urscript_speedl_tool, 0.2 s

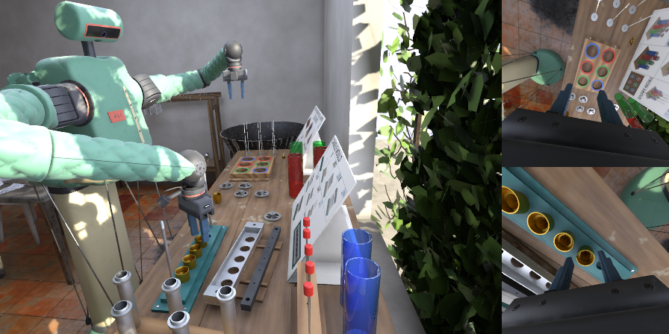R -182 451 750, 0 100 0, -69 0 72, 46. L -78 138 1473, 0 100 0, 99 0 -11, 46. Camera 510, -2 32 95, 100 7 0

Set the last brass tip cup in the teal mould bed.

speedl(in_tool([-0.043, 0.046, -0.212, 0.00, 0.00, 0.00]), a=5) # right
rq_move(126) # right
speedl(in_tool([-0.002, -0.001, -0.001, 0.00, 0.00, 0.00]), a=5) # left
rq_move(147) # left
